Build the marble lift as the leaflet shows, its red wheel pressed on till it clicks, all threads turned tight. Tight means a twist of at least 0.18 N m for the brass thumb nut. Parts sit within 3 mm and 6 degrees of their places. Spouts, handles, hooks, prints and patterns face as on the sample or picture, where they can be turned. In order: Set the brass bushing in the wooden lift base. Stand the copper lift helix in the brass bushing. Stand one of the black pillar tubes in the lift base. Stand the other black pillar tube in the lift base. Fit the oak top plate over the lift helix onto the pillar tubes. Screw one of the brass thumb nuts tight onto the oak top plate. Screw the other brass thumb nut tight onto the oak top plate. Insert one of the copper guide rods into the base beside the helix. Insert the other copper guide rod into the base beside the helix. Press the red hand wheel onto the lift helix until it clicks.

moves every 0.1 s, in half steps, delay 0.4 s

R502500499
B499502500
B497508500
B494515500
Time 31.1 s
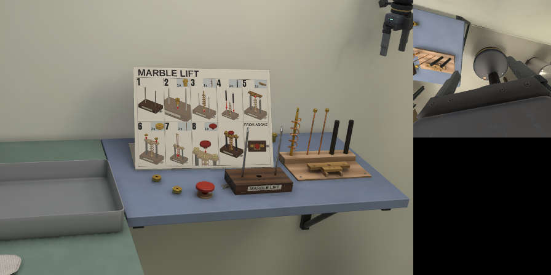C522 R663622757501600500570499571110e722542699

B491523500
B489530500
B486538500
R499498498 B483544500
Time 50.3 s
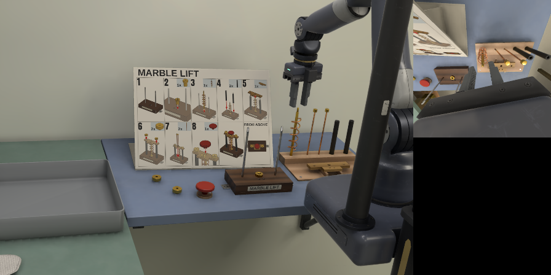C522 R582656699501600500585499552032e610548635

R502506499
R502500499
hold
R502498499500500500468
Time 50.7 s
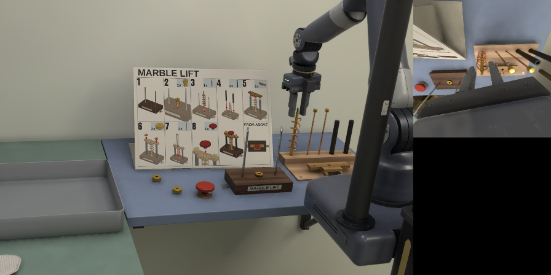C522 R582663698501600500585499552032e608550639

hold
hold
hold
hold
hold
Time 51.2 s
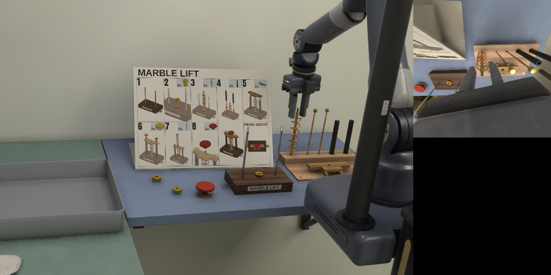C522 R582663699501600500585499552027e608550639

hold
hold
R502480499
R499462498
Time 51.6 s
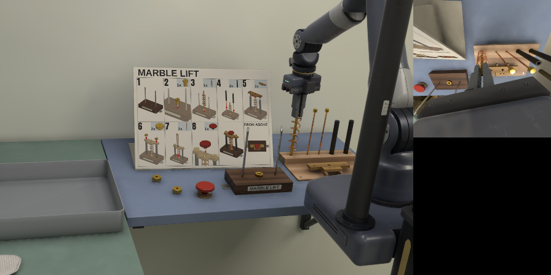C522 R582663699501600500585499552007e608550639

R498454497
R493456492
R476466477
R457476456
R441486437
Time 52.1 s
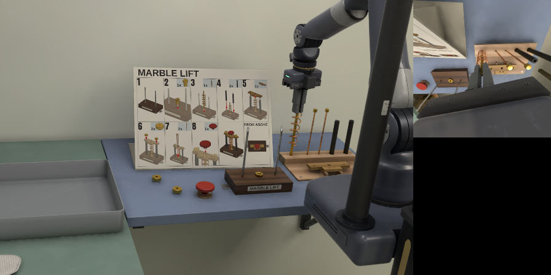C522 R581657698501600500585499552007e609548636

R437490425
R439494417
R444494412
R450494409
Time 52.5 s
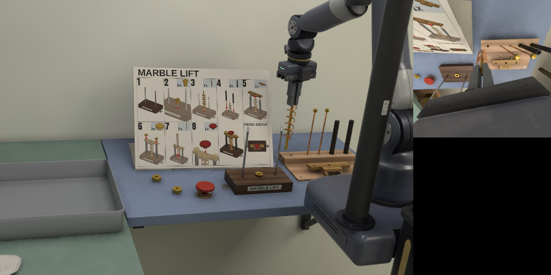C522 R572651690501600500585498552007e608546629

R457496407
R464500412
R473504419
R486510446
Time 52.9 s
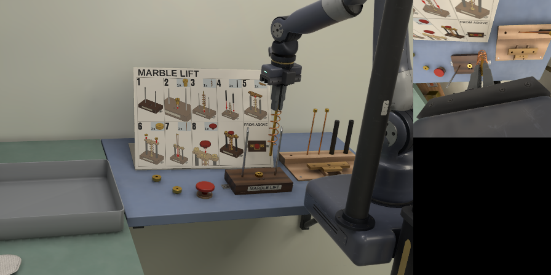C522 R559650671502600501585498552007e606543620

R494516473
R500512491
hold
R502500499
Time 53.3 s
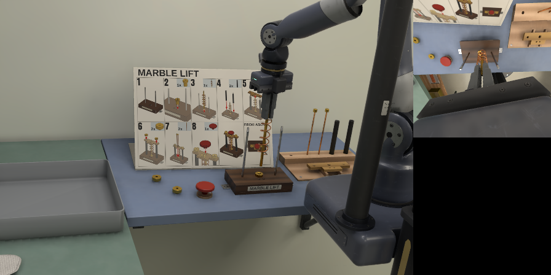C522 R553651655501600501585498552007e607542614

hold
hold
R503504501500502500500
R503508501
R503510501
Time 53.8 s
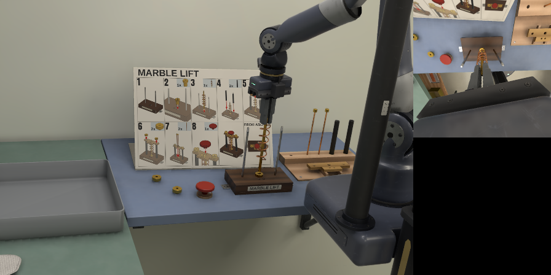C522 R552653654501600500585499552007e606542614

R502508499
R502508499
R502508499
R503510501
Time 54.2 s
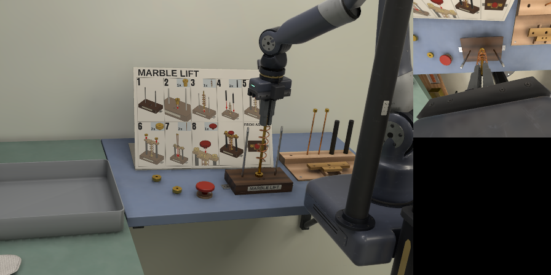C522 R552655654501600500586499552007e605543615

R503510501
R502510499
R502510499
R502508499
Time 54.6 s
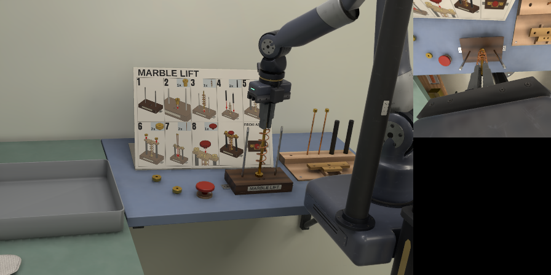C522 R552657654501600501586499552007e604543616

R503508501
R503508501
R503510501
R502510499
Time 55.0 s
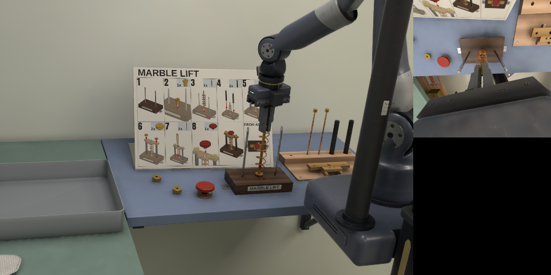C522 R552660654501600500586499552007e602544617

R502508499
R502504499
hold
hold
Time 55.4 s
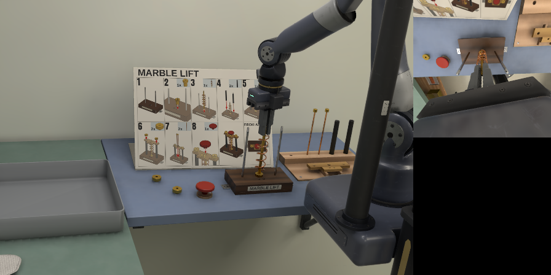C522 R552662654501600500586499552007e601544618

R503500501500500500511
hold
hold
hold
hold
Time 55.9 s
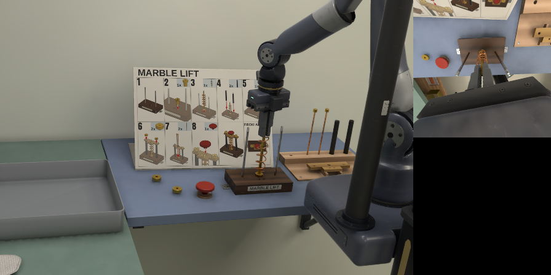C522 R552662654501600500586499552009e601544618

hold
hold
R500474500
R503452501500500500514
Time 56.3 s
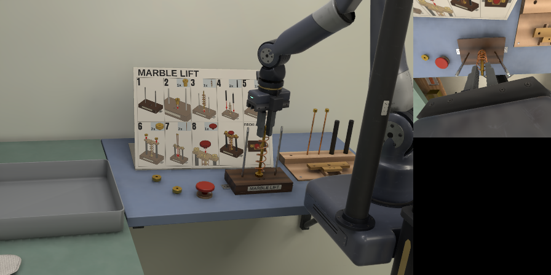C522 R552663654501600500586499552018e601544618

R507450505501498502500
R517462513500496500500
R537472532500492500500
R559480552500488500500
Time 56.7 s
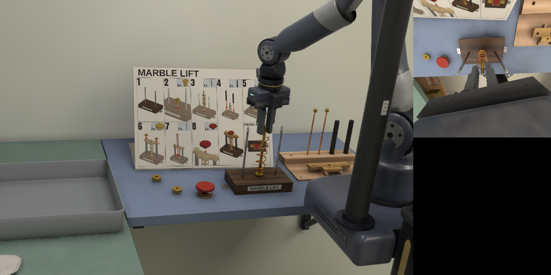C522 R552656654501600501586499552029e603543616

R575488563500486500500
R580494568500486500500
R580498568500486500500
R582500571500484500500
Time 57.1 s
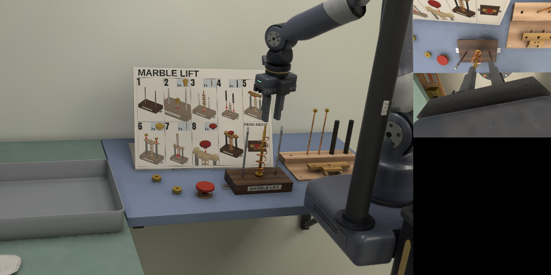C522 R560651660501600501583499556032e610541614

R583502573502484499500
R582504571502486499500
R581506569502486499500
R580506572502484499500
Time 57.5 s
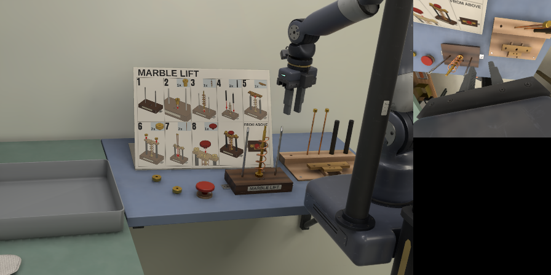C522 R579650677500600500575500566032e614541618

R579506570502484499500
R579506570502486499500
R574506566499486498500
R567510558499488498500
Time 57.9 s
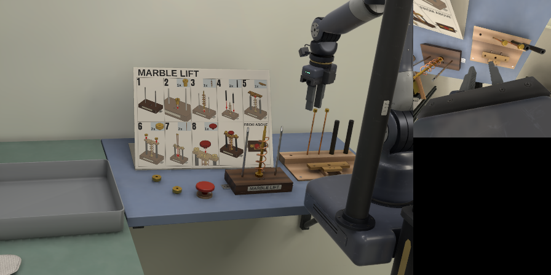C522 R595651690500600500568500573032e617543625

R551522545502490499500
R535536529502492499500
R517554513502494499500
R506566503502496499500
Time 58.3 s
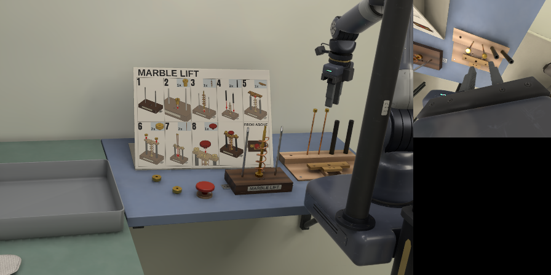C522 R613654705500600499559500581032e621546635

R502562499
R500546500
R499536498
R499530498
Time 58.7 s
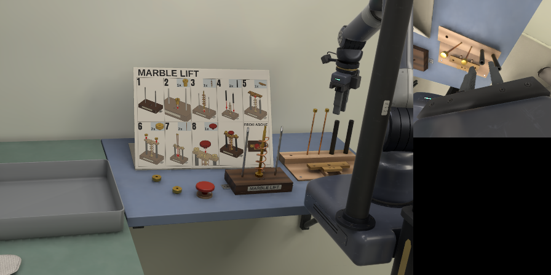C522 R616664708501600500556500583032e622550644

R501518497
hold
hold
hold
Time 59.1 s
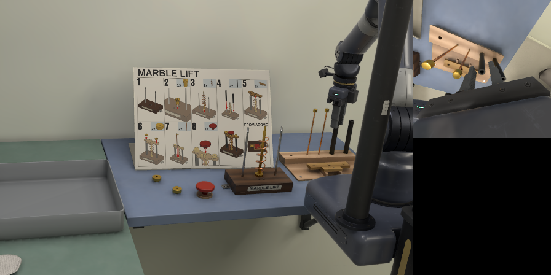C522 R616674708501600500556499583032e621554649

R500498500500500500468
hold
hold
R502500499
hold
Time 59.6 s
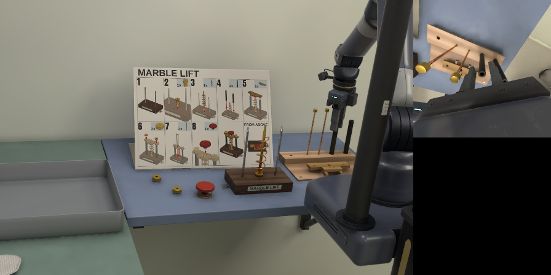C522 R616674708501600500556499583027e621554649

hold
hold
hold
R502480499
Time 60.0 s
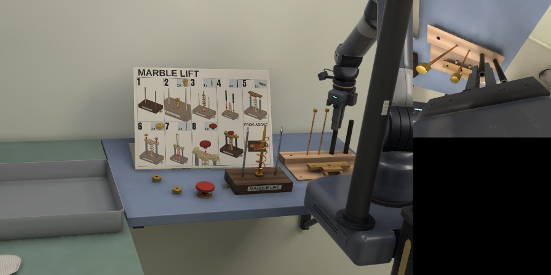C522 R616674708501600500556500583014e621554650

R501456497
R501434497
R498420492
R490410478
R481410462
R467424443
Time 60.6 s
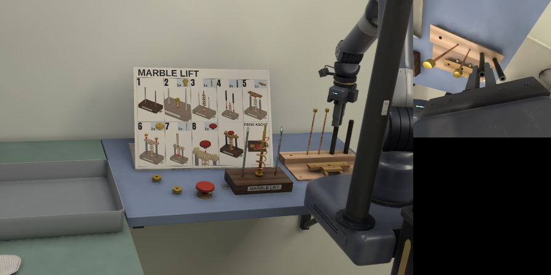C522 R616668708501600500556500583014e621551644

R457436428
R447450419
R442462418
R438466418
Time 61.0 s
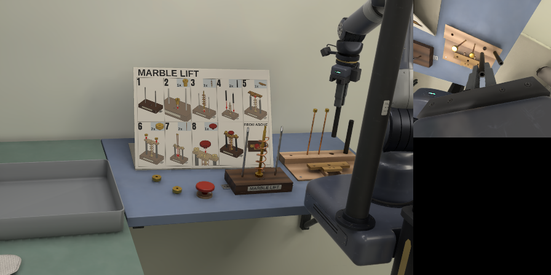C522 R611647700501600500556499583014e621544629

R432466421
R427466424
R423468429
R419470433
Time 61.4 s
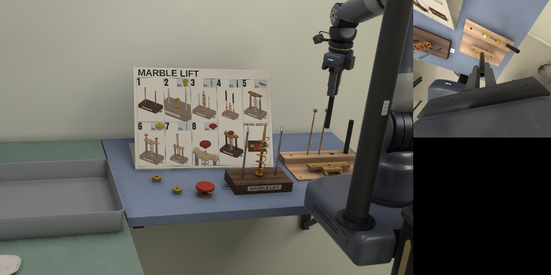C522 R599638683502600501556498583014e622540612

R416470437
R418474445
R425480453
R446496469
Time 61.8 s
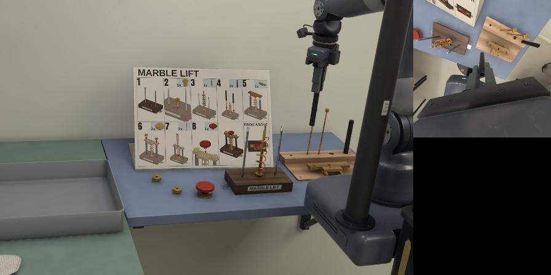C522 R584631669502600501556498583014e624539602

R470510483
R488510495
hold
hold
